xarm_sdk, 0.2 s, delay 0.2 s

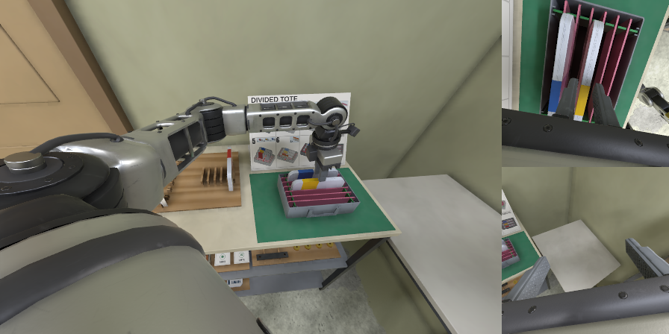R 376 -330 559, 87 4 -50, 27 -88 39, 110. L 529 140 123, 12 -13 -98, -69 -72 1, 23. Base. Head 42 43. Camera 102 55 504, 55 49 -68, 67 -75 0
right.set_servo_cartesian([376.4, -329.8, 559.3, 141.5, -50.6, 48.7])
right.set_gripper_position(850)
left.set_servo_cartesian([529.1, 140.2, 123.4, 179.6, -10.1, -43.8])
left.set_gripper_position(178)
base.move(0.0, 0.0, 0.0)
head.move(41.8, 42.9)

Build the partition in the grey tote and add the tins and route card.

right.set_servo_cartesian([376.3, -329.6, 559.5, 141.5, -50.6, 48.7])
left.set_servo_cartesian([511.0, 183.9, 160.0, 179.7, -10.1, -57.1])
left.set_gripper_position(225)
base.move(-0.4, 0.0, 0.0)
head.move(41.6, 42.9)
